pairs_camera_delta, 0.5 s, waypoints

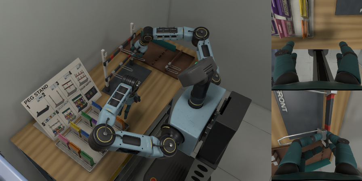R 5 -245 1579, -31 43 85, -78 -63 3, 7, tips 19 6 120, 19 29 136, -19 43 131, -19 7 118. L -33 89 1271, -2 57 82, 56 -67 48, 112, tips 19 66 131, 19 -66 131, -19 -66 131, -19 66 131. Base. Camera 2015, 0 -63 -77

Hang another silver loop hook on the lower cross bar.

R: position x=-6 y=-1 z=-1 rotation rx=+1.4 ry=-1.9 rz=+1.2 grip=-7 thumb thumb_x=+0 thumb_y=+2 thumb_z=-1 index index_x=+0 index_y=-7 index_z=-1 middle middle_x=+0 middle_y=+0 middle_z=+0 ring ring_x=+0 ring_y=+0 ring_z=+0 | L: position x=+0 y=+0 z=+0 rotation rx=+0.0 ry=+0.0 rz=+0.0 | base forward=+0 left=+0 turn_left=+0.0
